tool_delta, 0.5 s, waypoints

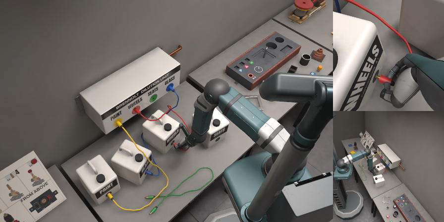R 56 1430 859, -73 68 -10, 51 63 59, 3, tips 17 34 107, 18 59 109, 7 45 62. Base. Camera 1469, 0 79 61, 100 0 0

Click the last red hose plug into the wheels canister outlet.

R508500503500501500497t503524485i505477484m500499500 B500500500
